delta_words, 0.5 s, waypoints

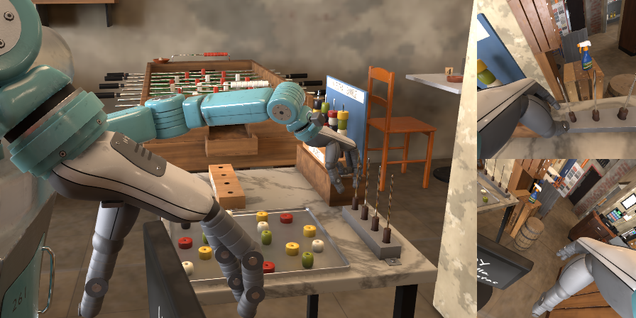R -56 216 319, 0 100 0, 100 0 9, 96, tips 15 -12 123, 21 106 124, 4 106 125. L 231 372 963, 21 93 -31, -83 0 -56, 16, tips 15 -25 124, 15 -69 126, 6 -44 74. Base. Camera 447, 0 31 95, 100 1 0

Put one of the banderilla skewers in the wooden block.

R right 0 L right 12 down 24 near 17 close 16t501490498i501512497m500500499
